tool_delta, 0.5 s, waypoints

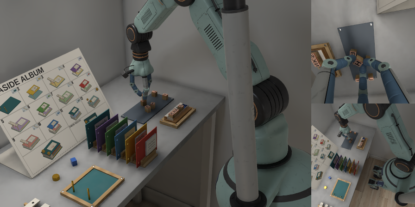R -68 703 1320, 1 100 0, -32 0 95, 14, tips 0 -28 147, 7 4 147, -8 4 147. Base. Camera 779, -1 49 87, 100 2 0

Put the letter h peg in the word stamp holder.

R436461497500501622486t500504499i498497498m502498499 B500500500
